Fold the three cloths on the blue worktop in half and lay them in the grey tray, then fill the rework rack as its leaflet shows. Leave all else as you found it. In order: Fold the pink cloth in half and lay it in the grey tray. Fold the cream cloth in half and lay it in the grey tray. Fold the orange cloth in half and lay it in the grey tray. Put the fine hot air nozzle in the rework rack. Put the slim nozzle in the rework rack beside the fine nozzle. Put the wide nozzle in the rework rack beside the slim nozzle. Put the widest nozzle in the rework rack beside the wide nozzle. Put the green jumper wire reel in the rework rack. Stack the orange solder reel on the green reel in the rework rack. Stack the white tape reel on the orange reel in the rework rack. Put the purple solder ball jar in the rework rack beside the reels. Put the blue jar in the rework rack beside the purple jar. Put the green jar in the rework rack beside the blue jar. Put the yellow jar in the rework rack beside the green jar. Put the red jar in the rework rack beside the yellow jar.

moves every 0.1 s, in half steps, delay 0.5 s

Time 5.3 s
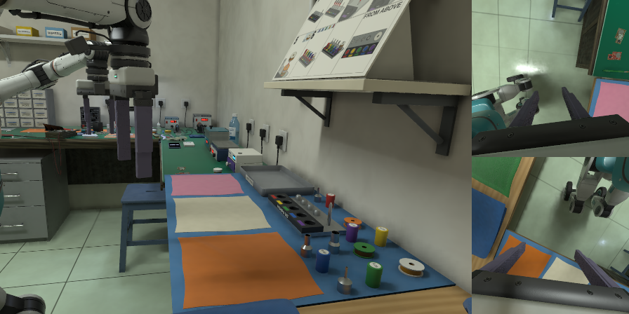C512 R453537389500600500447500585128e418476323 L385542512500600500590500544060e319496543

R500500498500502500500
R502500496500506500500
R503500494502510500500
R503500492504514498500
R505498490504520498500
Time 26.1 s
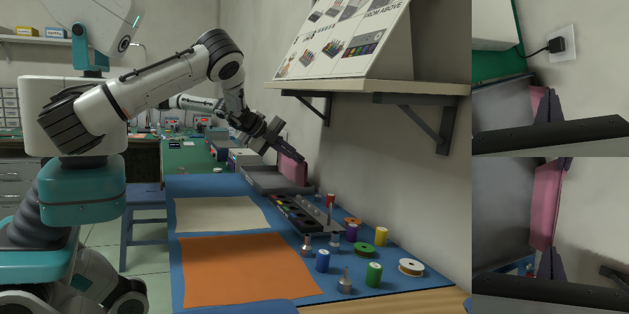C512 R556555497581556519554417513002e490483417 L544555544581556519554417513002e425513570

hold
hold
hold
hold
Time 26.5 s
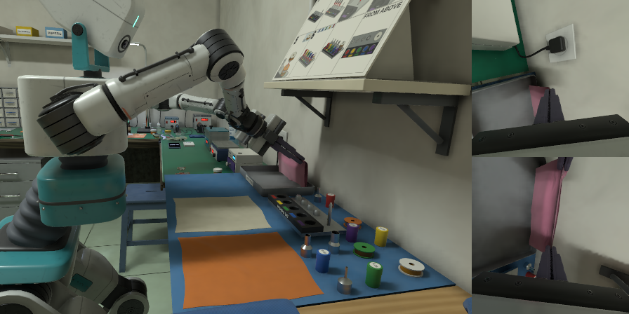C512 R556555497581556519554417513002e490483417 L544555544581556519554417513002e426513570

hold
hold
hold
hold
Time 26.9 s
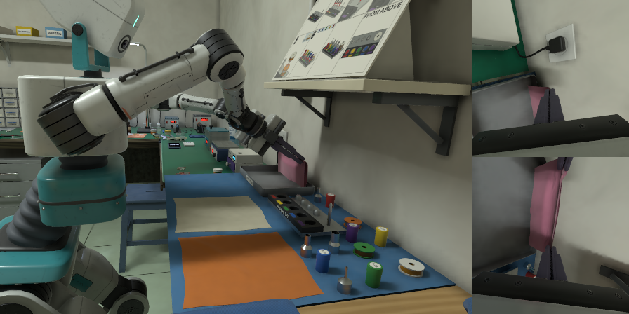C512 R556555497581556519554417513002e490483417 L544555544581556519554417513002e425513570

hold
R498506500 L498506500
R496512500500500502500 L496512500500500502500
R492516499 L492516499
R490516497500500502500 L490516497500500504500
R486518497498500504500 L486518497499500506500
R483520494497500508500 L482520496499500506500
R476520495497500508500 L476520495497500506500
R475520493499500508500 L475520493497500508500
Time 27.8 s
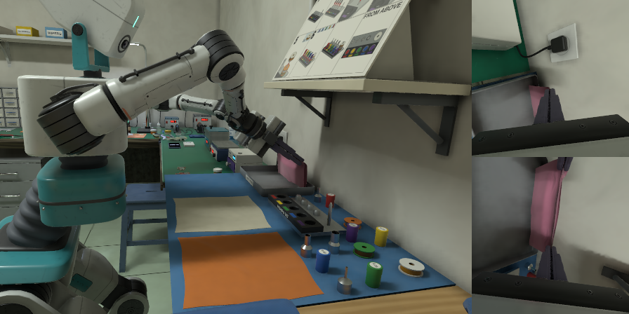C512 R555557496580557519555418513002e490484418 L543557544580557519555418513002e425514570

R475522493499500508500 L475520493497500508500
R475522493497500508500 L477522493499500508500
R476520495497500508500 L476522495499500510500
R478520496497500508500 L478522496497500510500e496492502
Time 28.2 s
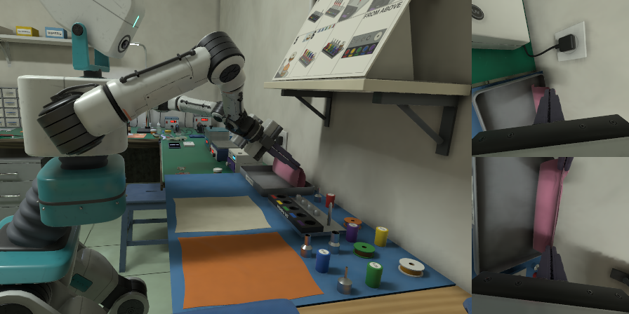C512 R551561496578560518559420514002e490485417 L539561543578560518559420514002e424515571

R481520494499500510500 L481520494497500510500
R481520494499500510500 L481520494499500510500
R481522494497500510500 L481520494499500508500
R480522496497500508500 L480522496497500508500
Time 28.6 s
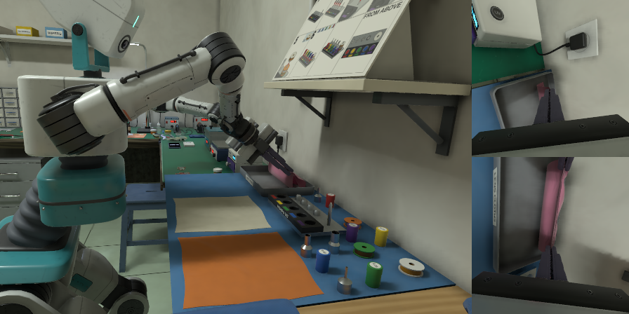C512 R545566494574565518563424515002e491485417 L534566542574565518564424515002e422515572

R480522496497500508500 L480522496497500510500
R480522496497500510500 L480522496497500510500
R480520496499500510500 L480520496499500510500
R482518496499500508500 L480520496499500508500
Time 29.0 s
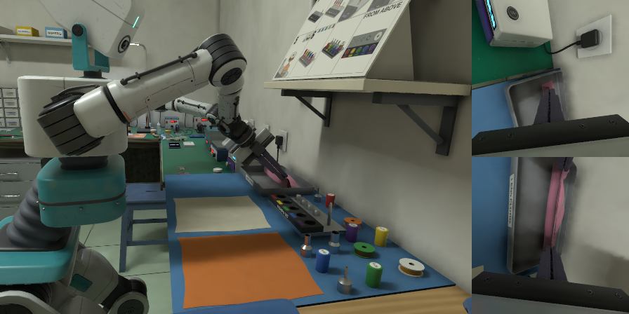C512 R541570493569570517568429517002e492486416 L530570540569570517568429516002e422514572

R488512497 L488512497
R496504500498500502500 L496504500500498502500
hold
hold
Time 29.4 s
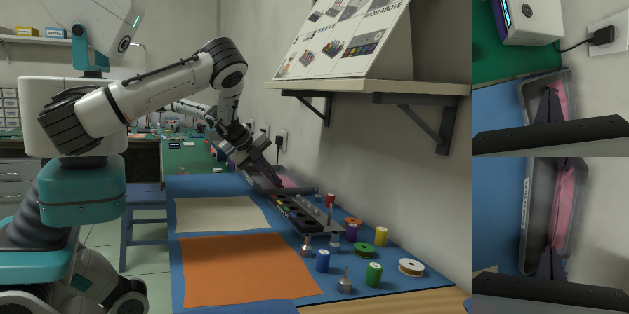C512 R537575492564575515573434518002e492488416 L525575540564575515573434517002e421515573

hold
hold
R500498498500500500510 L500498500500502500510
R500496498500500500514 L500496500500502500514
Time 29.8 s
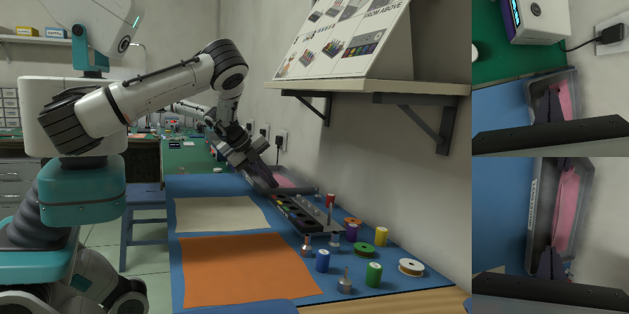C512 R535577492563577515574436518002e492488416 L524577539562577516575436518002e421515573

R498496500
L498498500
hold
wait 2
R500498500 L500498500
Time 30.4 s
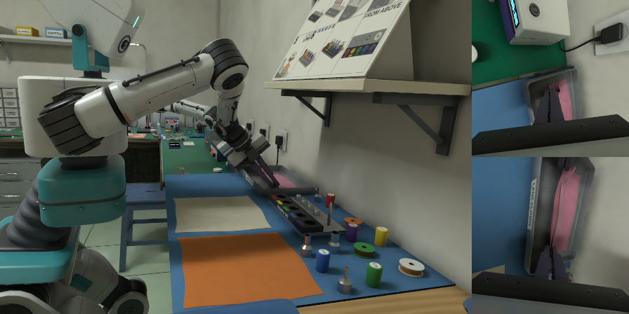C512 R535576492563577515574436518016e492488416 L524576539563577515575436517002e421515573

R496496500500500502500 L498496498
R492492497500500502503 L492492497498500502503
R488484497500500502500 L486484497498498504500
R482478496500500504500 L482478496500498504504
R478474496 L479476494500500504500
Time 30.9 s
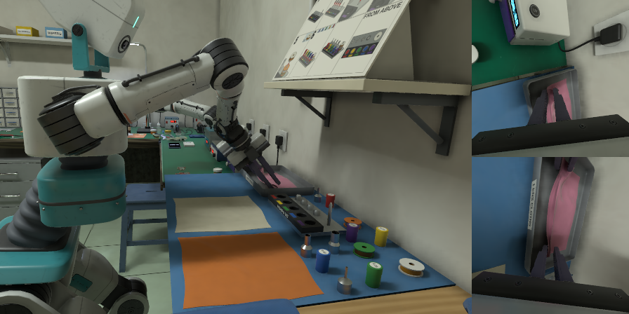C512 R535576492563577515574436518016e492488416 L523576539562577515575436517016e421515573

R477472493500500504508 L476472495500500504508
R473466493497502510500 L470466495497500510500
R467462492496500516508 L467462492496500516507
R461454490496500518500 L461454490496500518500
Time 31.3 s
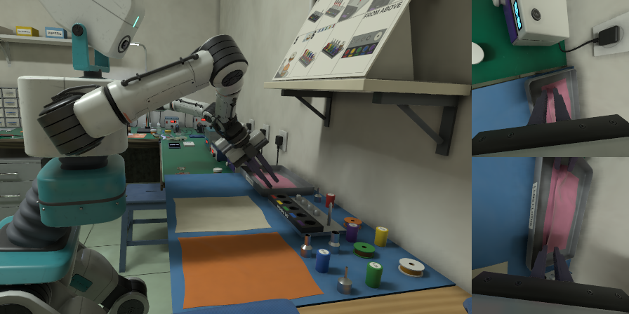C512 R532573491561578515576437518019e492486414 L521573538561578515576437519020e420513573

R459454490496500518500 L461452490496500518500e494464497
R475468493 L475470493
L492492497500500504500
hold
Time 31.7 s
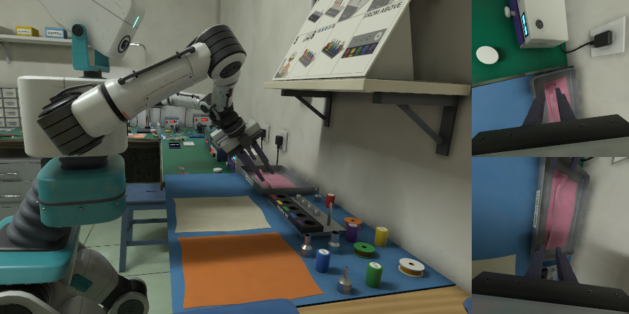C512 R526565490555582513580443519035e491481411 L514565537555582513580443519035e417509574

hold
hold
hold
hold
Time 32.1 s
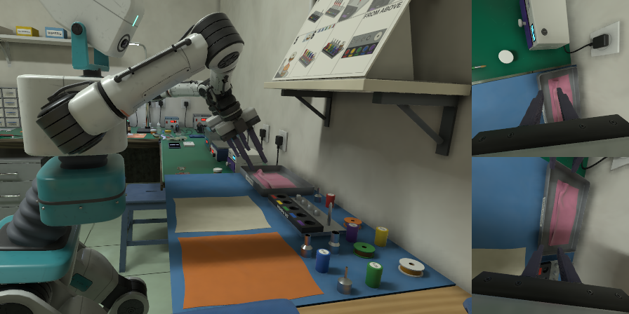C512 R520559488549586512584450520035e490478408 L509559536549587512584450520035e417504574

L502500500
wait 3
R481496468497500508500 L481496468497500508500
R463492436496500516503 L463492436496500516503
R458492421496500518500 L456490421496500518500
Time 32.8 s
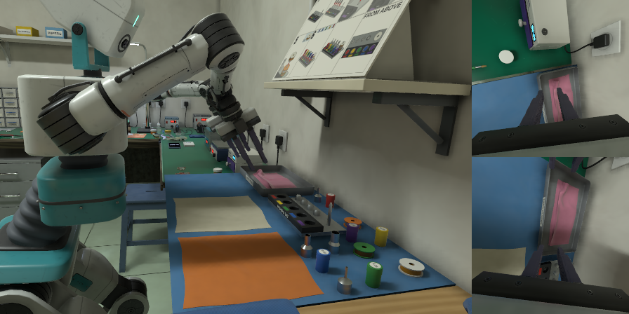C512 R520559488549586512584450520035e490478408 L509559536549587512584450520035e417504574

R460496423494500519504 L458494423496500518505
R462498427494500519500e499494436 L462500427496500518500
R464498426494500517500 L466498428496500518505
R466500426494502519500 L467498430496500520500
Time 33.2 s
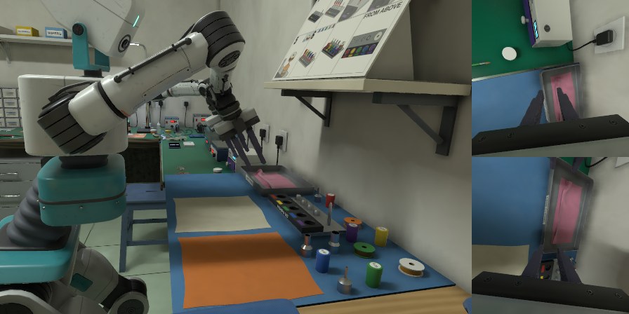C512 R516558482544589511587455521035e490477402 L505558529544589510587455521035e420503572

R469500430494500519504 L471500431494500519500e538480462
R473502431494500519500 L473502433494500517500e539484460
R475502431494500517500 L477502433496500518500e538492462
R479508429496502516500 L479508429496502516500e541498458
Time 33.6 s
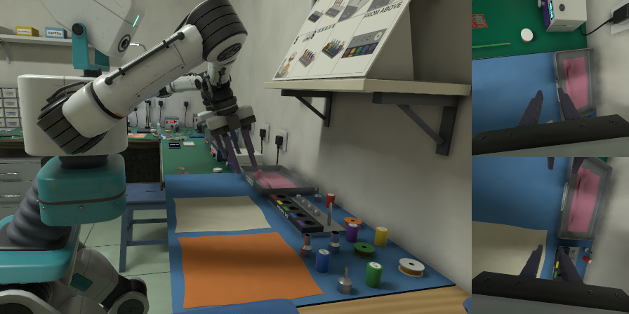C512 R508557465532594508592467522039e490476387 L496557512532594508592467522041e428499565

R482516428497502514500 L484514428497502514503e541500454
R484524424497502512500 L486524424497500512500
R484532424497502512500 L488534424497500510500
R486540428495500512500 L490540428497502510500
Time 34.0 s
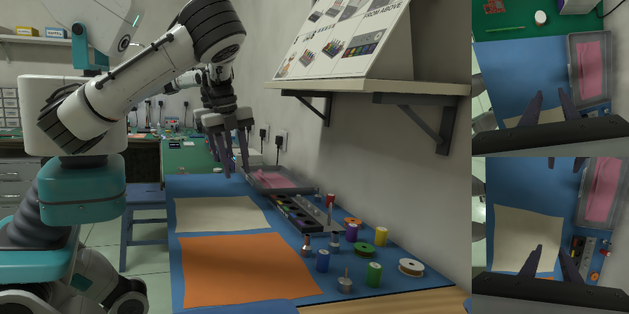C512 R502557450519598505595481523043e489478373 L490557497518598505595481523041e437496557

R489544436495500512500 L490544439497502512500
R491544453497502512500 L493544455495500512500
R493540469497502510500e496518483 L493540469495500510500
R498538486497500506500 L498538486
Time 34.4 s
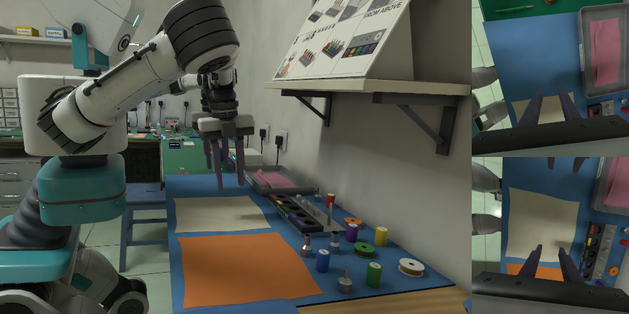C512 R498562433509600503597490522043e486485357 L487562481509600503597490523042e446497546

R500536496 L500536496
R500532500 L500532500e502510500
R500526500 L500528500e502506498
R500520500 L500520500500500500500
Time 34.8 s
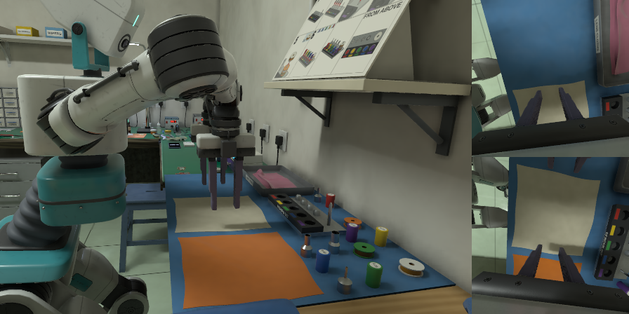C512 R496572423501600501598499522043e485492349 L485572470501600500598499522044e452503538

R500514502 L500514500
R500510500 L500510500
R500506500 L500506500
hold
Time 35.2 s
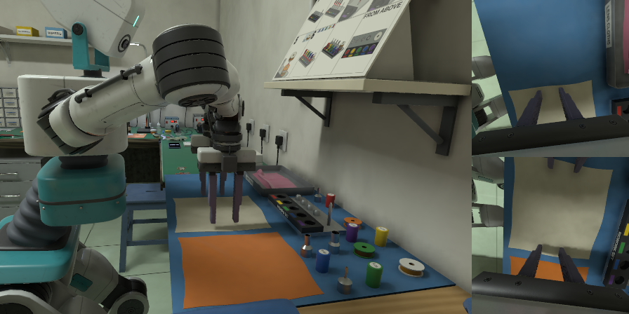C512 R496579422500600500598500522043e486494350 L485579470500600500598500522044e453506538

R500502500 L500504500500500500497
hold
hold
L500504500500500500490
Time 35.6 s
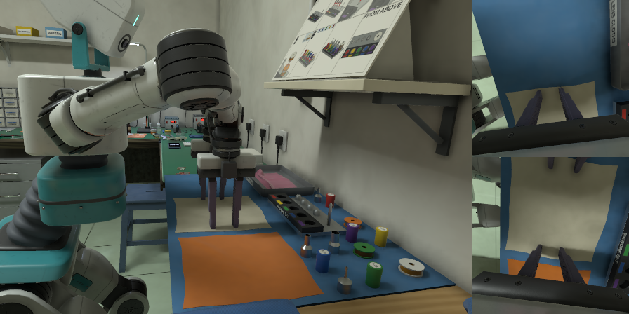C512 R496581422500600500598500522043e487495350 L485581470500600500598500522044e453507538

hold
L500502502500500500510
hold
hold
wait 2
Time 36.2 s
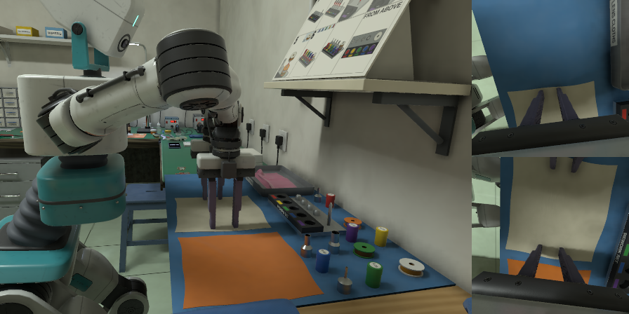C512 R496581422500600500598500522043e487495350 L485581470500600500598500522033e453507537

R500502500500500500491 L500504500500500500492
hold
hold
hold
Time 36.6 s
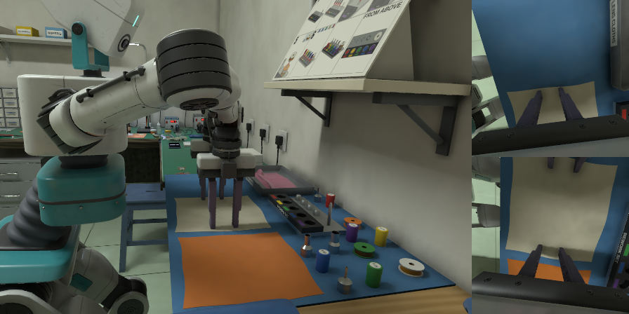C512 R496581422500600500598500522043e487495350 L485581470500600500598500522043e453507538

hold
hold
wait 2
R500502500500500500493 L502504500500500500492
hold
